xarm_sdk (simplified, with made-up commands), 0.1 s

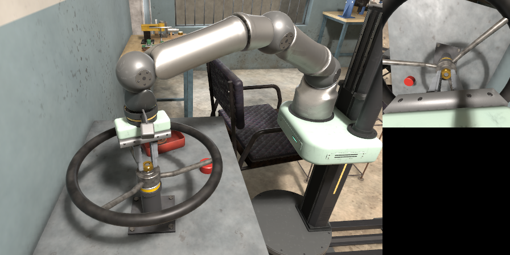R 632 367 184, 0 0 -100, 95 30 0, 22. Base. Camera 566 852 589, -6 -84 -54, -100 8 0
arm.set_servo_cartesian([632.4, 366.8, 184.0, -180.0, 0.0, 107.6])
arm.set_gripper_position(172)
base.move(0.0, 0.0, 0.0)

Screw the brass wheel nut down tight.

arm.set_servo_cartesian([632.4, 366.7, 184.2, -180.0, 0.0, 81.6])
arm.set_gripper_position(1)
base.move(-0.2, 0.0, 0.0)
